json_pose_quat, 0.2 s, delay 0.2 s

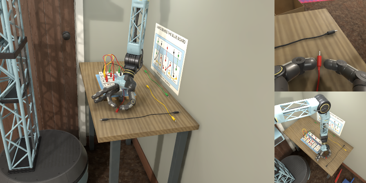R 447 -353 18, -38 -60 -70, -90 41 14, 13, tips 0 -20 158, 30 124 157, 0 17 160, -30 122 160. Camera 265 -1342 616, 24 86 -44, 97 -23 8
{"arm": {"position": [0.447, -0.353, 0.018], "rotation": [0.357, 0.523, -0.759, 0.152], "gripper": 0.013, "thumb": [0.000, -0.020, 0.158], "index": [0.030, 0.124, 0.157], "middle": [0.000, 0.017, 0.160], "ring": [-0.030, 0.122, 0.160]}}

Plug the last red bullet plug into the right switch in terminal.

{"arm": {"position": [0.447, -0.352, 0.008], "rotation": [0.354, 0.523, -0.760, 0.153], "gripper": 0.014, "index": [0.030, 0.124, 0.158], "ring": [-0.030, 0.125, 0.156]}}
